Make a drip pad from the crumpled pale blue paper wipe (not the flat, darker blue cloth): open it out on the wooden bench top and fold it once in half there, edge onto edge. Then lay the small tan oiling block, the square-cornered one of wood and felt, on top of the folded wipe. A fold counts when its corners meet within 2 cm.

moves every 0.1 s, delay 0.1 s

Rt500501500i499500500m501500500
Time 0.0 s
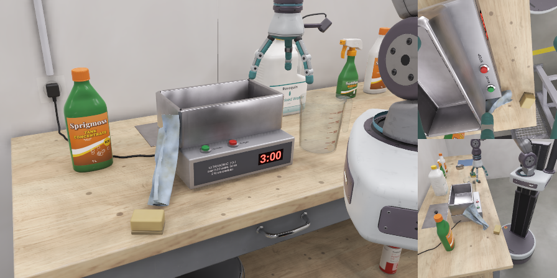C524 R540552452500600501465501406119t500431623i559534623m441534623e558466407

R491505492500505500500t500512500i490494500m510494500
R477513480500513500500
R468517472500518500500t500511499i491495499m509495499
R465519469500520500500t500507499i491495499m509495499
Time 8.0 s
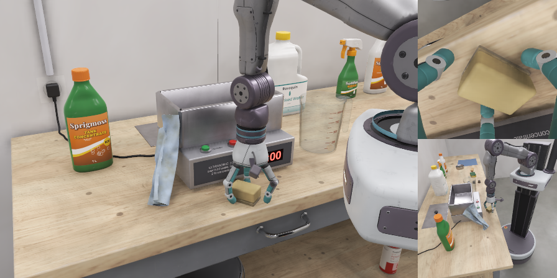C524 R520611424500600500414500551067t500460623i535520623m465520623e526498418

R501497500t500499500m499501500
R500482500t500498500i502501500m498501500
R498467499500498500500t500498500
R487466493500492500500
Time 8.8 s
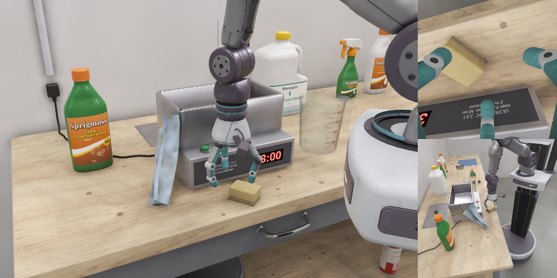C524 R505597417500600500403500525071t500458623i537521623m463521623e522487405

R453503487500476500500
R452505496500477501500
R452507505500478501500
R453508513500479501500
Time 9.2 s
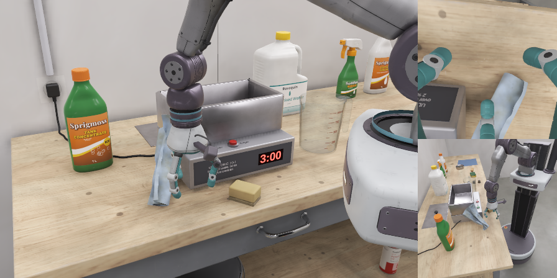C524 R486598414501600500400501495071t500457623i537521623m463521623e515492400

R457509516500481501500
R475506512500489501500
R493502505
hold
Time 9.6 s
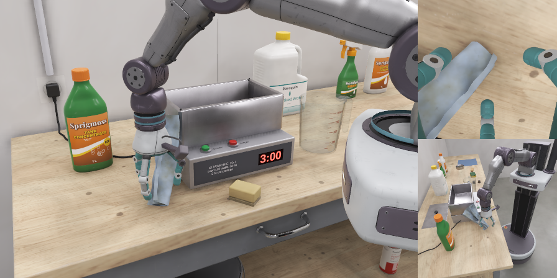C524 R471601419501600500404501473071t500457623i537521623m463521623e509505400

R502499501500500501500
hold
R501502501500499500500
R500513502500496500500
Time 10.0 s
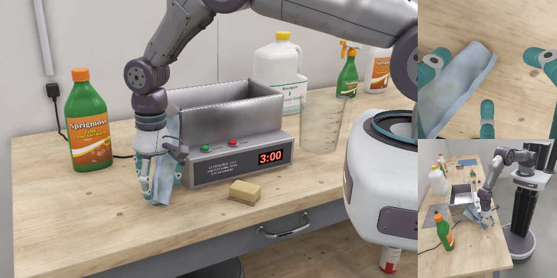C524 R471601419500600500404500473071t500457623i537521623m463521623e509505400

R500523504500492501500
R501525504500494501500
R502521504t500505500i496498500m504498500
R502512503500499500500t500508499i490494499m510494499
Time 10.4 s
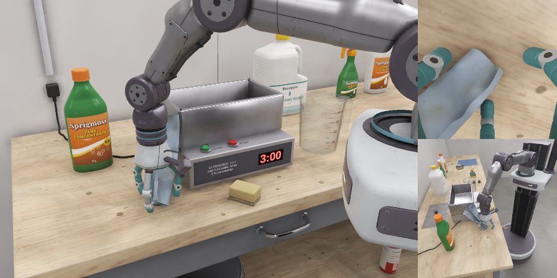C524 R471611420500600500406500465070t500458623i536521623m464521623e507514402

R502504503t500504500i496498500m504498500
R502500503t500505500i496498500m504498500
R501499503t500508499i491495499m509495499
R501499502t500504500i496498500m504498500
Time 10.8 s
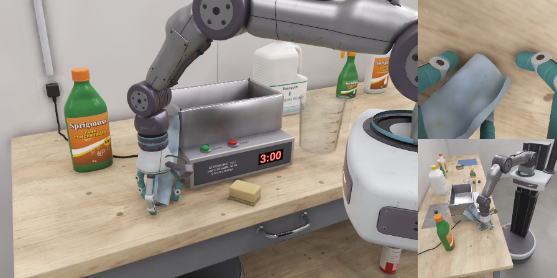C524 R471612421500600500406500465057t500465623i531518623m470518623e507515403

R501499502t500504499i495497499m505497499
Rt500515496i483490494m517490494
Rt500504499i495497499m505497499
Rt500497502i504502502m496502502
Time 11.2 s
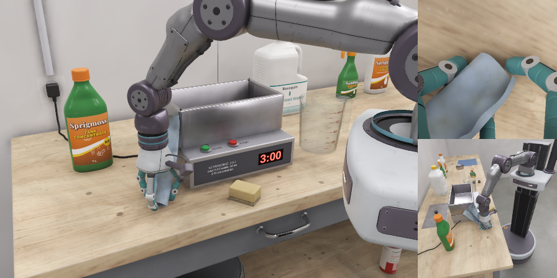C524 R471612422500600500406500465027t500477620i517510620m483510620e508515403

Rt500492503
hold
hold
hold
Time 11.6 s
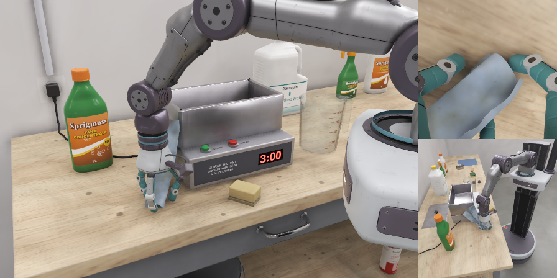C524 R471612422500600500406500465046t500470623i525515623m475515623e508515403

hold
hold
hold
hold
R499500497t500501500i499500500m501500500
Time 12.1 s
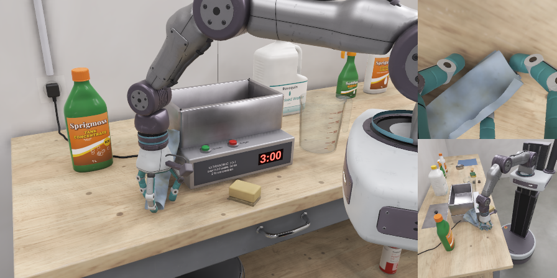C524 R471612422500600500406500465047t500470623i526515623m474515623e508515403

R496500492t500505499i494497499m506497499
R493499488500502500500t500501500i499499500m501499500
R493499486500503500500t500506499i493496498m507496498
R493500485500504500500t500500501i501500500m499501500
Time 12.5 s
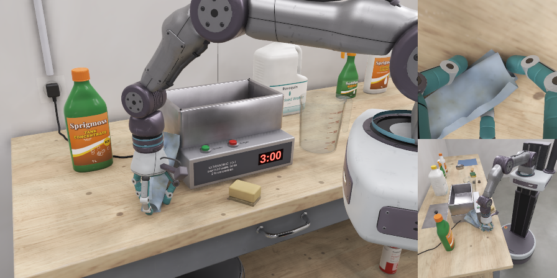C524 R468612417500600500406500467040t500473623i523513623m477513623e506516400

R493500484500504500500
R492499483500504500500t500498500
R492499484500504500500
R492500484500504500500
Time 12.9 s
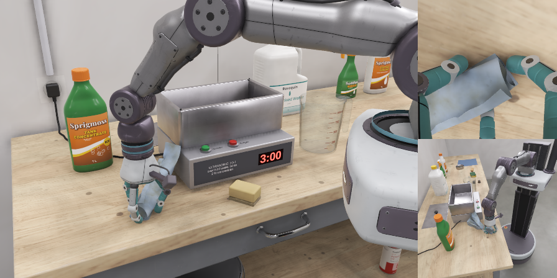C524 R465612410500600500404500472041t500473623i523513623m476514623e504516396

R493500484500505500500
R493499484500505500500
R493499485500504500500
R496499491
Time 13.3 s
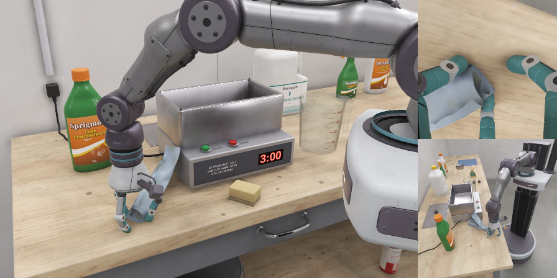C524 R460612402501600500402501479042t500472623i524514623m476514623e502518390

hold
R501500500
hold
hold
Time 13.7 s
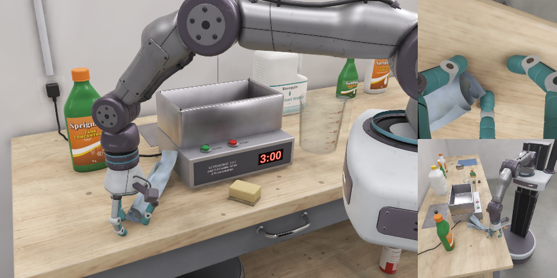C524 R460612401501600500402501480042t500472623i524514623m476514623e502518390

hold
hold
hold
hold
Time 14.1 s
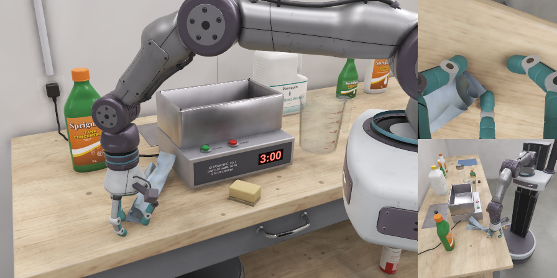C524 R460612401501600500402501480042t500472623i524514623m476514623e502518390

hold
R501498501t500496500i504502500m497502500
R501495501t500495500i505503500m496503500
R501482501
R502469503500501501500
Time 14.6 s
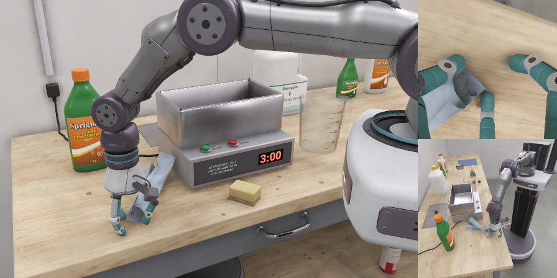C524 R460611402501600500402501480049t500469623i527516623m473515623e502515390

R504466513500506501500
R506471525500512500500t500505500i496498500m504498500
R508481538500518499500
R509491546500521500500
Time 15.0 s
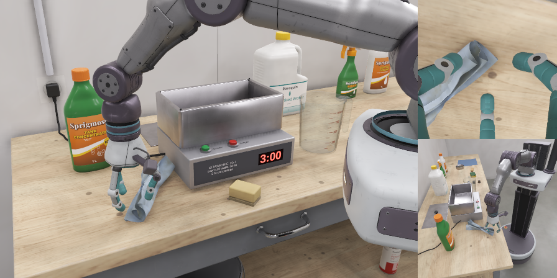C524 R462598409500600500400500492048t500470623i527516623m473515623e506507395

R510496550500523500500i497498499m503498499
R509497547500522500500t500508498i489494497m511494497
R506498529500513500500t500502499i497498499m503498499
R503499510t500507498i491495498m509495498
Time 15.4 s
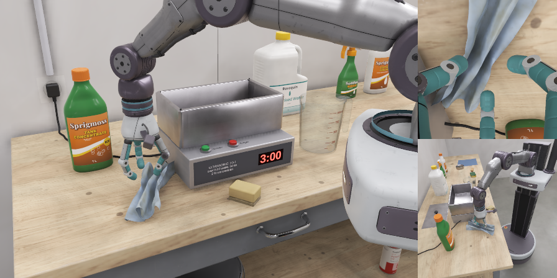C524 R465596427501600500402501521038t500474623i522513622m478513622e509511404

Rt500496501i504502502m496503502
hold
hold
hold
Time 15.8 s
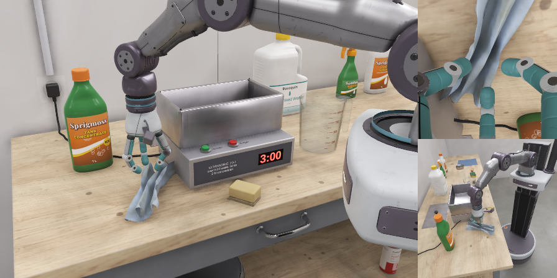C524 R465596430500600500403500525034t500475622i520512623m480512623e509512405

R509505498500497500500t500504500i497498500m503498500
R515512496500493500500
R514515497500494500500
R509514498500496500500i496498499m504498499
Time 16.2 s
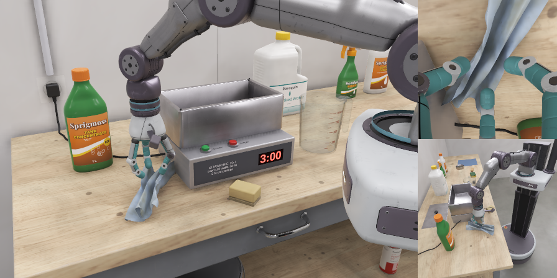C524 R469600429500600500402501519032t500477623i520511623m480511623e510510405

R504514499t500507498i490494496m510494496
R500513500t500502500i497498499m503498499
R498511501t500500501i503501501m497501501
R497509501t500502501i501501502m499501502
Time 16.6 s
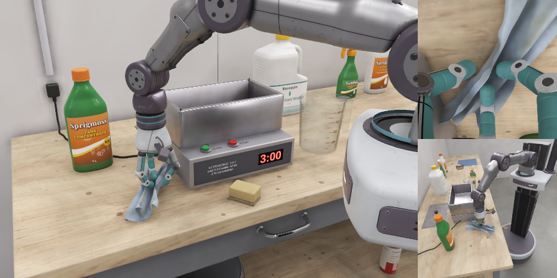C524 R470606428501600500401501516021t500481622i514508621m486508621e509515406

R498506501t500502500i498499500m502499500
R499503501t500504501i497498501m503498501
R501500500t500504500i497498500m503498500
R502499500t500504501i497498501m503498501
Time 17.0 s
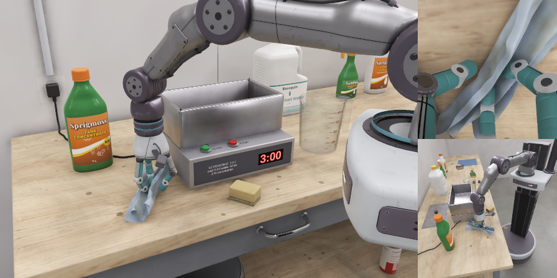C524 R469608429501600500401501516020t500482623i514508622m486508622e509517406

R502499500t500504498i496498498m504498498
Rt500509496i489493494m511493494
Rt500504498i496498498m504498498
Rt500506498i493496497m507496497
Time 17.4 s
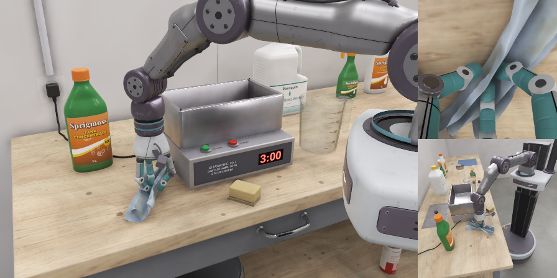C524 R469608428501600500401501516004t500490621i507504620m493504620e509517406

Rt500500503i502501504m498501504
Ri501501503m499501503
Rt500501502i500500503m500500503
Rt500504501i497498501m503498501
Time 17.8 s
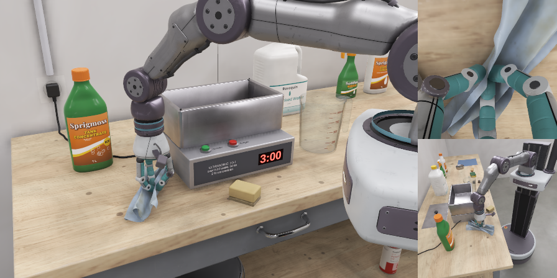C524 R469608428501600500401501516004t500491623i507504623m493504623e509517406

Rt500505500i496498500m504498500
Rt500506500i495497500m505497500
Rt500508498i493496500m507496500
Rt500503498i492495501m508495501
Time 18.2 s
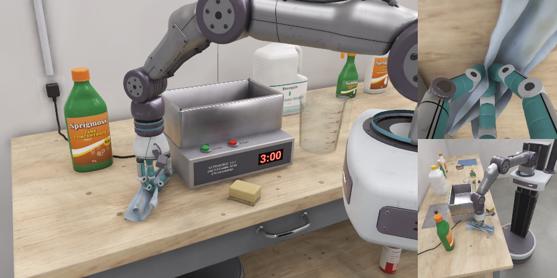C524 R469608428501600500401501516001t500493625i506504625m494504625e509517406

Rt500511495i488493495m512493495
Rt500519490i481489485m519489485
Rt500525485i475485475m526485475
hold
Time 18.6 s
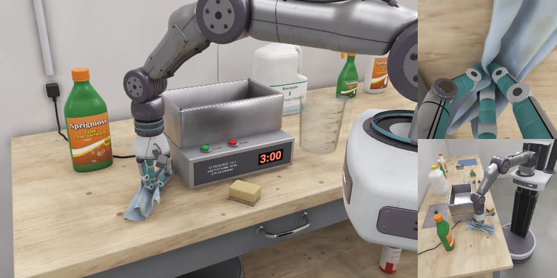C524 R469608428501600500401501516000t500493625i505503627m495503627e509517406

Ri476486478m524486478
hold
hold
hold
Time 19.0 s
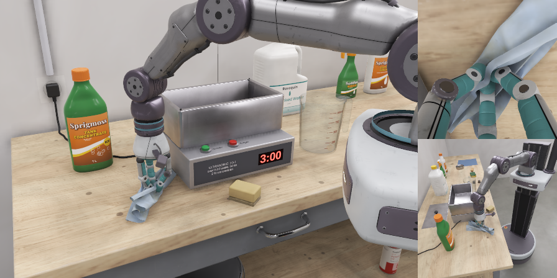C524 R469608428501600500401501516000t500492626i504502625m496502625e509517406

Rm524486480
hold
hold
hold
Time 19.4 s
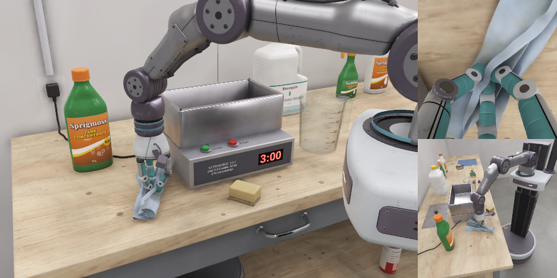C524 R469608428501600500401501516000t500492626i504502625m497502624e509517406

hold
hold
hold
hold
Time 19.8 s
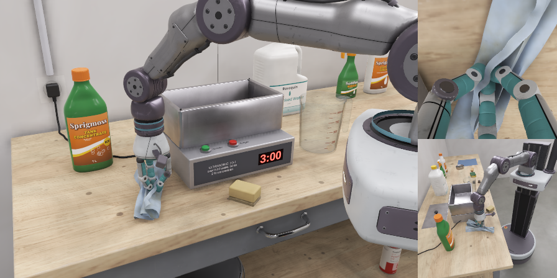C524 R469608428501600500401501516000t500492626i505503625m497502624e509517406

Rm523487481
hold
hold
hold
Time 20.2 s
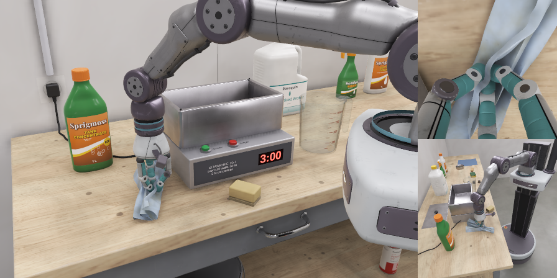C524 R469608428501600500401501516000t500492626i505503625m497502624e509517406

hold
R501481501
R501462501
R502455500
R502455500
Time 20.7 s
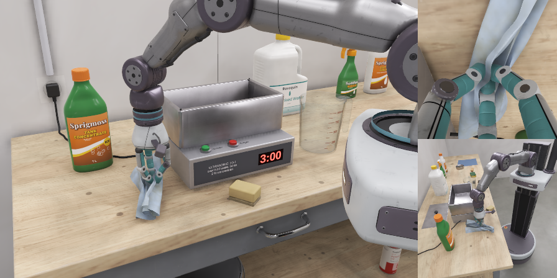C524 R469598429500600500401500516000t500492626i505503625m497502624e511507405

R501455499500501500500
R500456497500503500500
R498459488500509500500
R497466478500517499500
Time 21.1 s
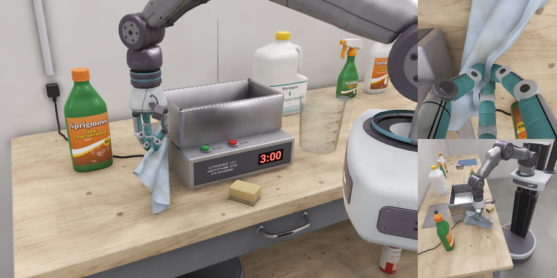C524 R469581428500600500402500518000t500492626i505503625m497502624e513498403

R500480470500525499500
R506493467500529500500
R514499468500531500500
R518499472500530500500
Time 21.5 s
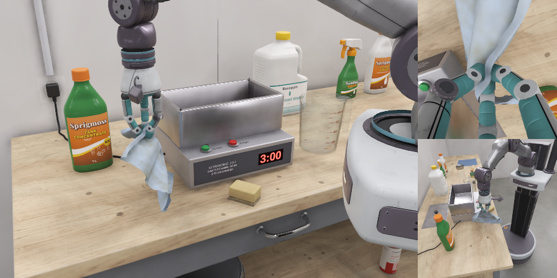C524 R469572416500600500413500550000t500492626i505503625m498501624e515488395

R514499484500519500500
hold
hold
hold
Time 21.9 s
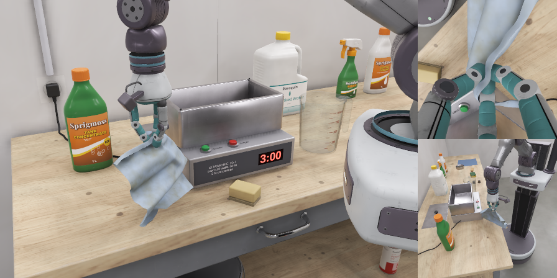C524 R473571408500600500431500572000t500493626i505503625m498501624e518483391

hold
hold
hold
hold
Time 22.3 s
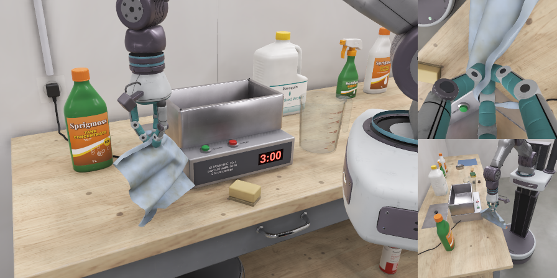C524 R473572408500600500431500572000t500493626i505503625m498501624e517483391

R502499501
R502499501500501500500
hold
hold
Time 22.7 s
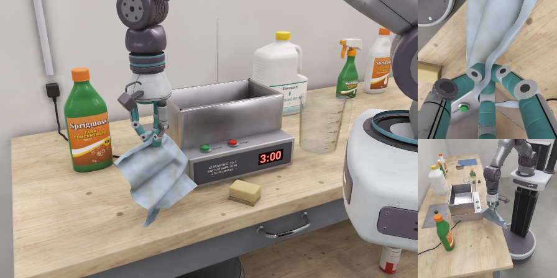C524 R473571408500600500431500572000t500493626i505503625m498501624e518483391

hold
hold
R501499500503500509500
R501499499507500518500
R503498499508500522500
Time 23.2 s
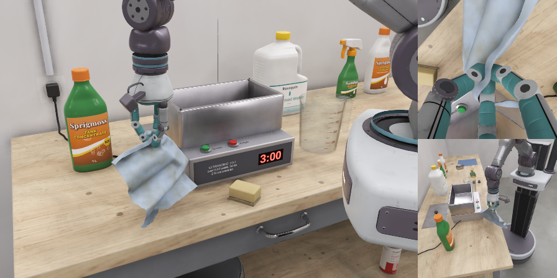C524 R473572408492600503432492572000t500493626i505503625m498501624e519481390

R503498499509500523500
R501498499509500523500
R500498500508500523500
R500499500508500523500
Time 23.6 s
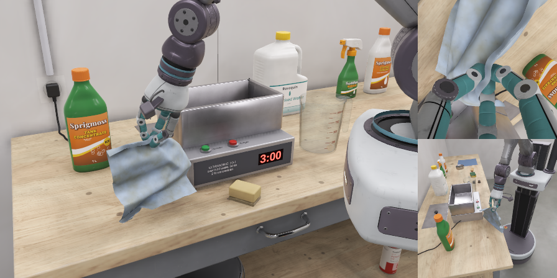C524 R473571408460590516440461569000t500493626i505503625m498501624e526473387

R501499500508500521500
R501499500505500514500
hold
hold
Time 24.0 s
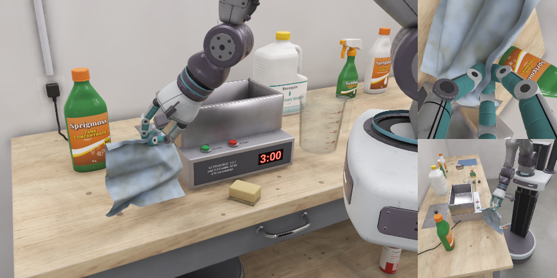C524 R472570407439576524452441565000t500493626i505503625m498501624e525473387

hold
hold
hold
hold
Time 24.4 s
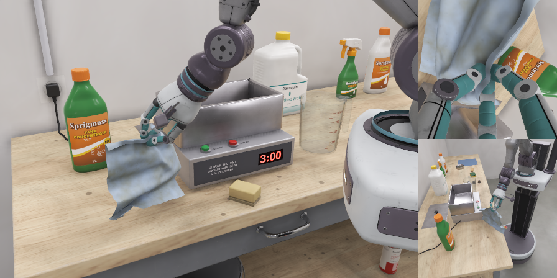C524 R472570407439576524452441565000t500493626i505503625m498501624e525473387

hold
hold
hold
R498496501496506507500
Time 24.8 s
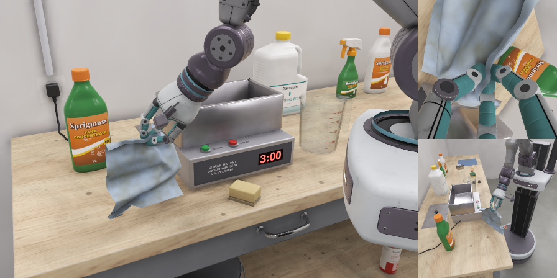C524 R472570407439576524452441565000t500493626i505503625m498501624e525473387

R496493501492512514500
R496492501490514516500
R496492501490513516500
R497495500493508510500
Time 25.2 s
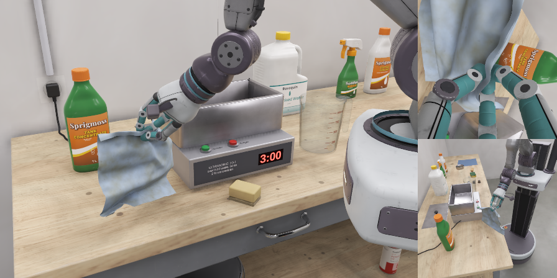C524 R470567408430566527475442577000t500493626i505503625m498501623e524474387

hold
R501499501500500501500
hold
hold
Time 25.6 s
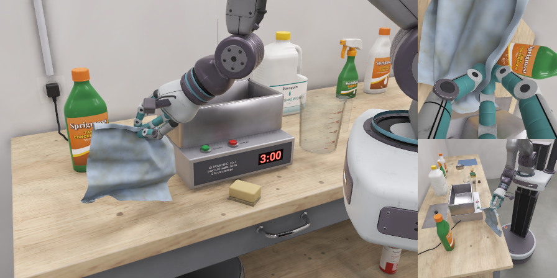C524 R469566407427562528482443581000t500493626i505503625m498501623e523475387

hold
hold
R501500501
hold
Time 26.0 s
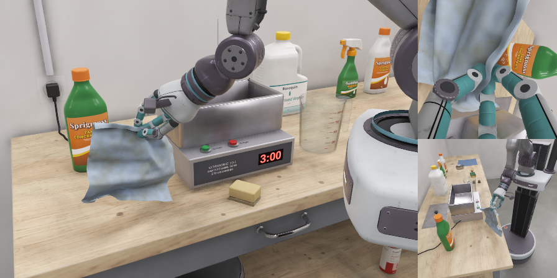C524 R469566407427563528482443580000t500493625i505503625m498501623e523475387

hold
R501500501
hold
hold
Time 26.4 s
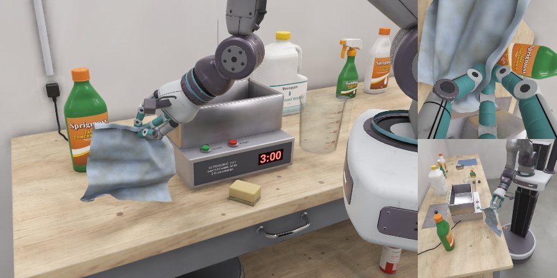C524 R469566407427563528482443580000t500493625i505503625m498501623e523475387

hold
hold
hold
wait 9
R504506501504495492500
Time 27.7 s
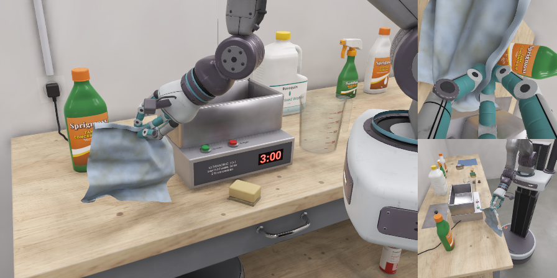C524 R469566408427563528482443580000t500493625i505503625m498501623e523475387

R507513501508490485500
R504517505508488483500
R499520510507489484500
R490520516505493488500
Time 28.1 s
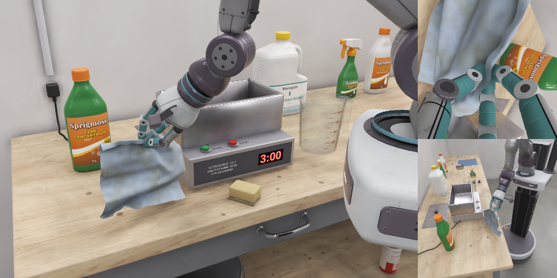C524 R470574409439575525457442569000t500493625i505503625m498501623e522477389

R483519520502497493500
R481518522501499495500
R481518523501499495500
R481517522501499495500
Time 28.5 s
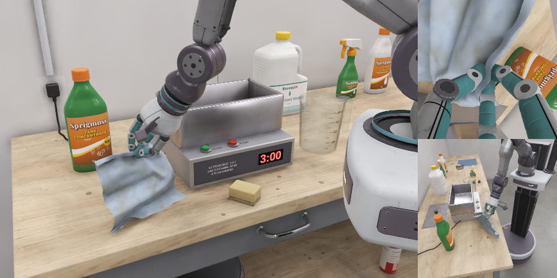C524 R463581417445580525449445566000t500493625i505503625m498501623e518483393

R481516522501499496500
R481516522501500497500
R482516521500500498500
R482515520500500498500
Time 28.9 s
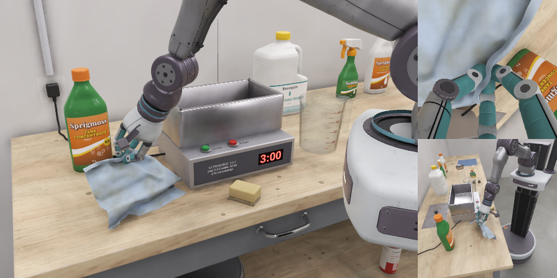C524 R455589426450583525445448565000t500493625i505503625m498501624e513493398

R482514521500500498500
R483514520500500498500
R484513519500500498500
R484512518
